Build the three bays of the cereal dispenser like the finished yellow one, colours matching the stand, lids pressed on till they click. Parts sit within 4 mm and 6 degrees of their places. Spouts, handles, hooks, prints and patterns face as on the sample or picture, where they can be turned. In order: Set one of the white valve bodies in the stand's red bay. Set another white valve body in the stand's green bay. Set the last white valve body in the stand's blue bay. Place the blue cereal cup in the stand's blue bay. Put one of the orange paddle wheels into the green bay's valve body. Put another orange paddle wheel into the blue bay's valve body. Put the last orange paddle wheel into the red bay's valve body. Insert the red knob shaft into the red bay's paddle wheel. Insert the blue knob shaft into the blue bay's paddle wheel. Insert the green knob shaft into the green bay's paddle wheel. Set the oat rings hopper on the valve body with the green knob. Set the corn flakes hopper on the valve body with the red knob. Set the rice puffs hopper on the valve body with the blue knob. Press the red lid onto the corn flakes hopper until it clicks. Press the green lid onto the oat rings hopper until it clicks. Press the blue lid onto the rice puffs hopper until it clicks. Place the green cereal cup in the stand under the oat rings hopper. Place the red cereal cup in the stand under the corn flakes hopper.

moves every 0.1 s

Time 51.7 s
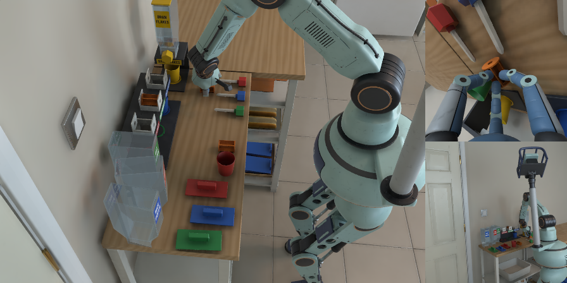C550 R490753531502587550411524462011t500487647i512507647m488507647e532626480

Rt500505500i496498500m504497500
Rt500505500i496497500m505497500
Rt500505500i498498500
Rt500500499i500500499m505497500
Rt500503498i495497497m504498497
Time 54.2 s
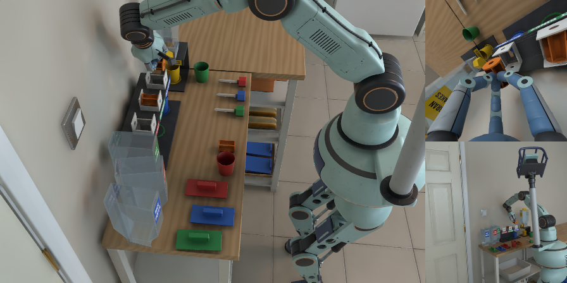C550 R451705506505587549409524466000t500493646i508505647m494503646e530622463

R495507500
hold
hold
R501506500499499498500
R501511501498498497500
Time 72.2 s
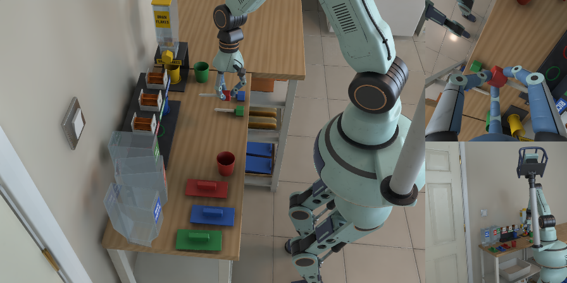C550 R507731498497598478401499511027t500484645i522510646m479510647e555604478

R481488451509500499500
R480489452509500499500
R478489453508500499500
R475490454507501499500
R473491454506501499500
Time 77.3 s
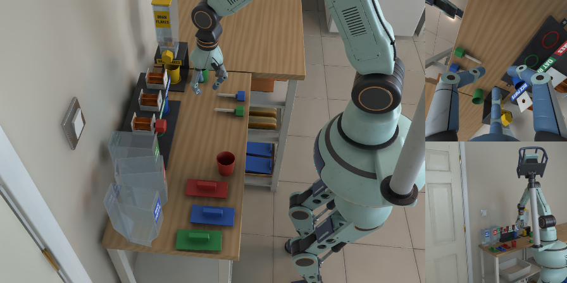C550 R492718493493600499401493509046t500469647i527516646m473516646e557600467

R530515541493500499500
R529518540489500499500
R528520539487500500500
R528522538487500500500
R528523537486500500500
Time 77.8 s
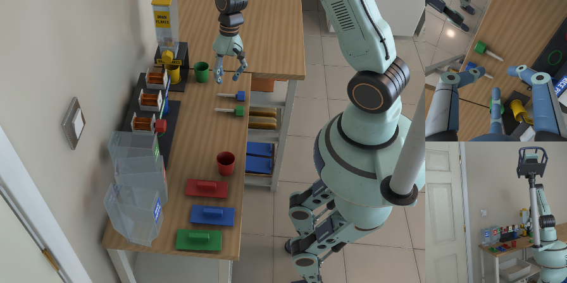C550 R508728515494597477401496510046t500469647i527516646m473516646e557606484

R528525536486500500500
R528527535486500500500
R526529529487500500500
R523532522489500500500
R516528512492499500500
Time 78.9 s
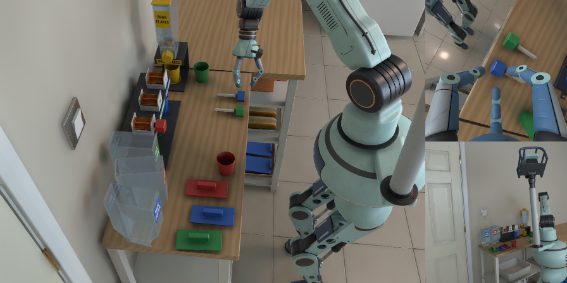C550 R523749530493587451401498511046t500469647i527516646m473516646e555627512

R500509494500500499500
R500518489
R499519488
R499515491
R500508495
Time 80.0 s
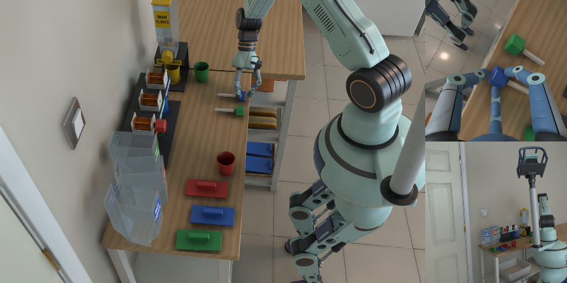C550 R523756525494587451401499511032t500480647i523512648m477512648e552631513

Rt500507500i497500499m503499499
Rt500503498i491497496m509497496
Rt500508494i482492491m517492491
Rt500514491i474487486m526487486
Rt500514492i474487486m526488486
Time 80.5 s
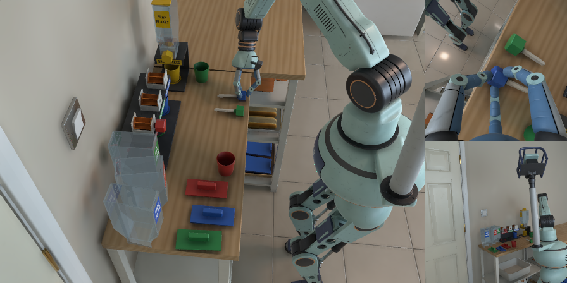C550 R523757525494587451401499511026t500485644i522510646m478509646e552631513

R500495500
R500486500i474489486
R495476497503500499500
R487467492508500499500t500512494
R479464485511500499500
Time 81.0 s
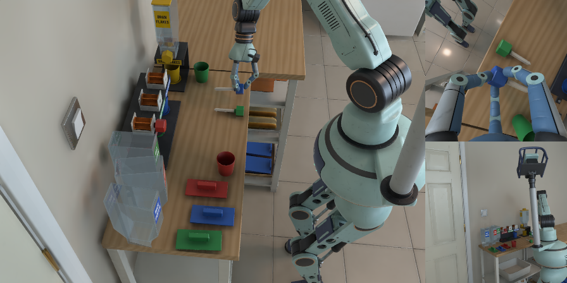C550 R520747523495590456401499511026t500485644i522510646m478509646e553622506

R474465480513500498500
R470468478513500498500
R466470477514500499500
R465474477514500499500m526490486
R463476478514500498500
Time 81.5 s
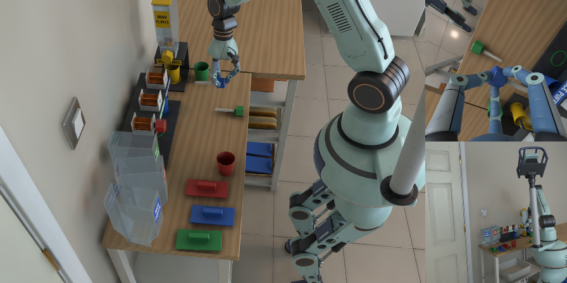C550 R501728511498599483401500511026t500485644i522510646m478509646e553608484

R462480481513500499500
R464484485510500499500
R470490490508500499500
R479496495505500500500
R487499498503500500500
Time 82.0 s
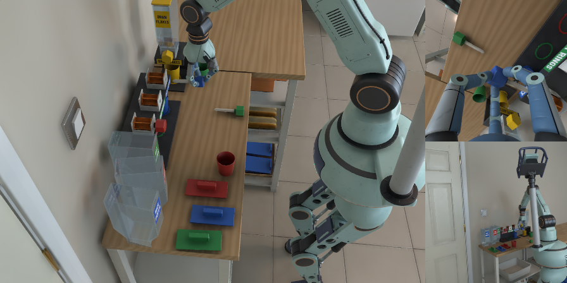C550 R486722505500600498401500510026t500485644i522510646m479509646e548608475

R495500500
R499500501
hold
hold
R497501500500499504500
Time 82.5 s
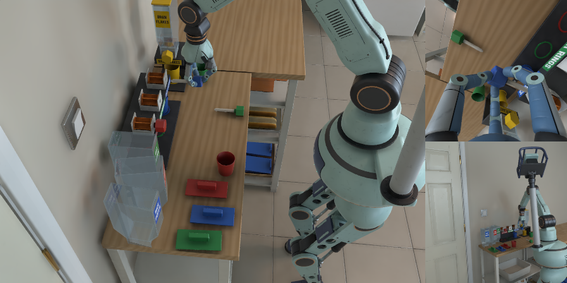C550 R484722505499600500401499510026t500485644i522510646m479509646e548609475

R493501501500499506500
R489500502500499505500i473490486m527491486
R485500503500499503500
R482500502
R481500501
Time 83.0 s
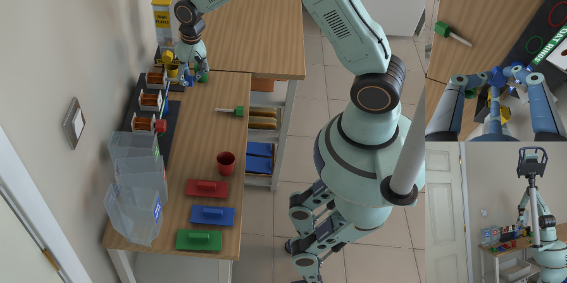C550 R478723506493600499401493509026t500485644i522510646m479510646e546610475

R481500502
R481501502
R481500502
R481500501
R484500501
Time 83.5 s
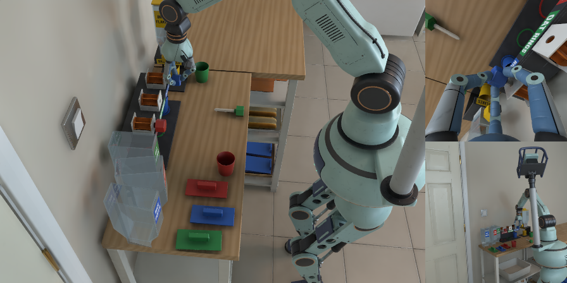C550 R466723507493600499401493509026t500485644i522510646m479510646e540616477

R488500501
R493500501
Rt500511494i473490485m527491485
hold
hold
Rt500505498i485495494m515495494
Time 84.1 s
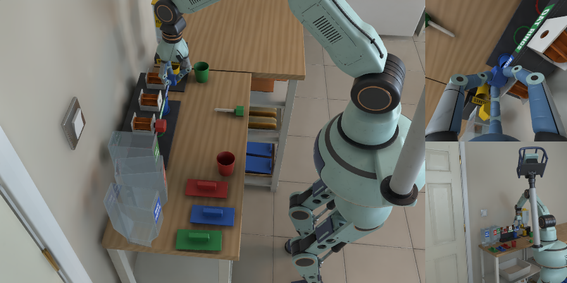C550 R464723507493600499401493509026t500485644i522510646m479510646e538618477

Rt500500501i499500500m500500501
Rt500498500i502501500m498501500
Rt500496500i503502500m497502500
Rt500489500i506504500m494505499
Rt500488501i506506499m494506499
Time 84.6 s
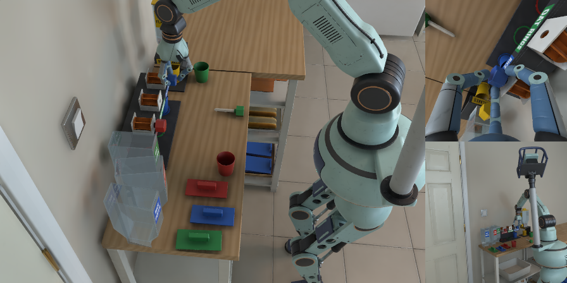C550 R464722507493600499401493509039t500477645i527513647m474513647e538618477

Ri502503500m498503500
Rt500495501i499501500
R502495500
R505486500i498500500m501500500
R511479500
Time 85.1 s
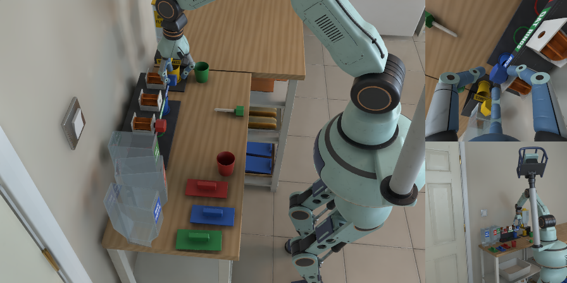C550 R465718507493600500401493509046t500470646i527515647m473515647e540616477

R519477500498500500500
R529482502495500500500
R539492505491500500500
R545504507489500499500
R546514508489500499500
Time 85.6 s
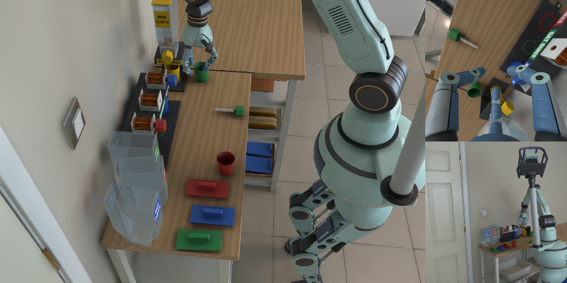C550 R485714509492599486401494510046t500470646i527515647m473515647e551607478

R544521508489500499500
R541525508488500499500
R539528507488500499500
R538531507489500499500
R537533505489500500500
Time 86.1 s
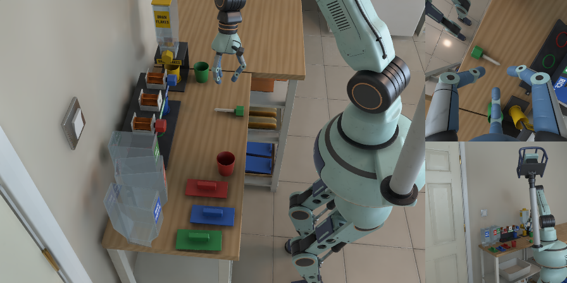C550 R507729513493593465401497511046t500470646i527515647m473515647e555609489

R535535503489500500500
R530534501491500499500
R524532498493500499500
R517528496494500499500
R509520495496500500500
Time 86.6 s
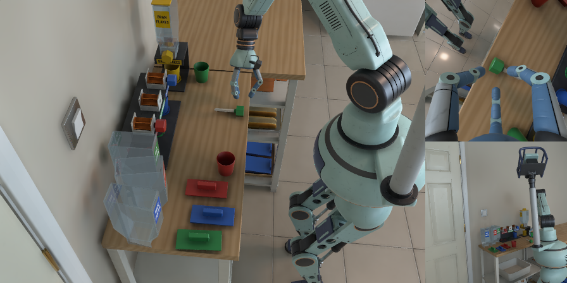C550 R521746512494587451401499511046t500470646i527515647m473515647e553619502

R503512496
R501505497
R500501499
hold
hold
R499509495499499499500
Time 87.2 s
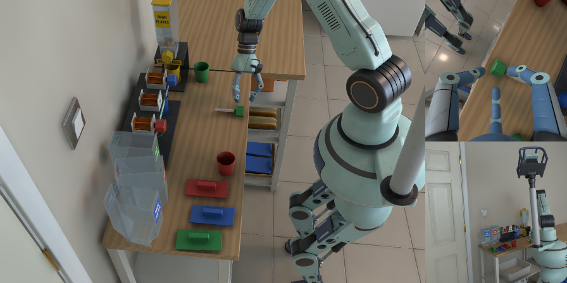C550 R521749511493587451401499511046t500470646i527515647m473515647e552621503

R498518489
R498519489
R499514491
R500508495
hold
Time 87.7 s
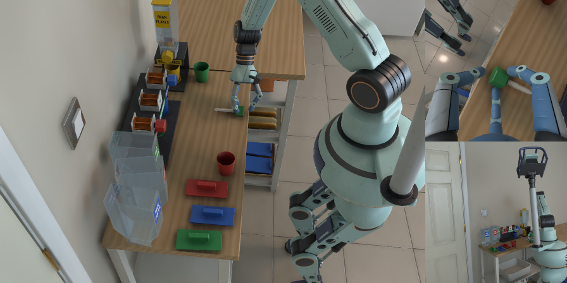C550 R520756506495586450401500510046t500470646i527515647m473515647e548626505

hold
hold
Rt500511500i490494500m510494500
hold
Rt500511500i489494500m511494500
Rt500511500i500501499m500501499
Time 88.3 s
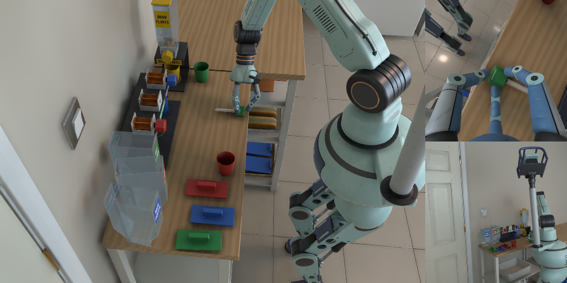C550 R520756506494586450401499510032t500479646i523512648m477511648e548626505

Rt500501499i493498497m507498497
Rt500504496i484493492m515493492
Rt500510493i475486487m524487487
Rt500515492i472486485m528487485
R500494500t500514493i473488486m527489486
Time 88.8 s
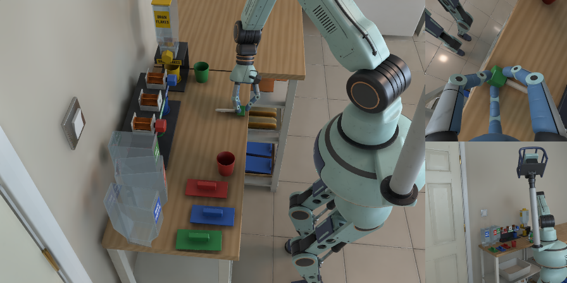C550 R520756506494586450401500510027t500483645i522509646m478509646e548626505

R500485499501500500500
R495475495504500500500
R487467487507500499500i473489486m527490486
R479463480510500499500
R474464475511500498500
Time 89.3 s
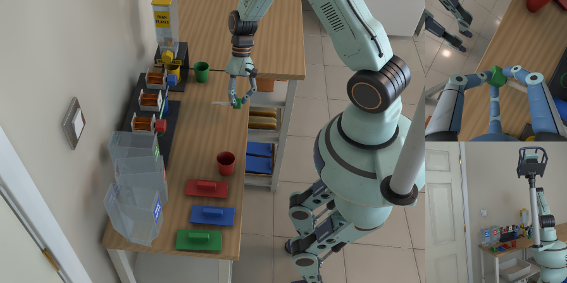C550 R515742501495591459401499510026t500484644i522509647m478509646e552613492

R470468472512500498500
R468471471513500499500
R466474471514500499500
R463476472515500499500
R462480475513500499500
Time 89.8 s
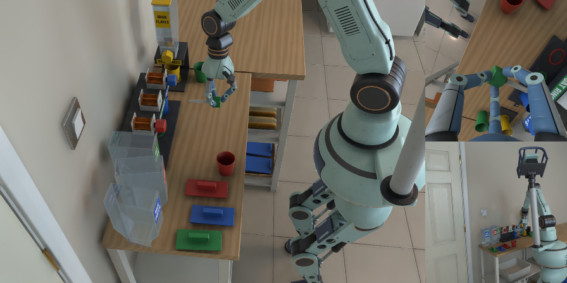C550 R499728488498598481401500510026t500484644i522509647m478509646e554603470

R462486480511500499500
R468492488509500499500
R476497494506500500500
R486499498503500500500
R495500500
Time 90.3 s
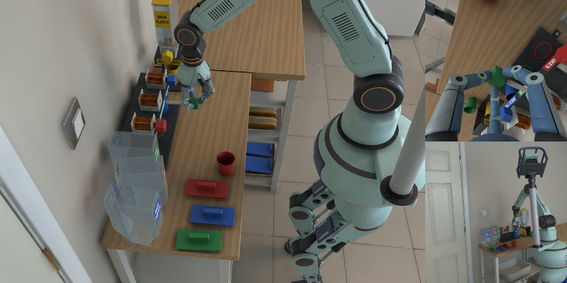C550 R482722480500600499400500510026t500484644i522509647m478509646e548606464

hold
hold
R494500501500500503500i472490485m527491486
R486500502500500504500
R482501502500500503500
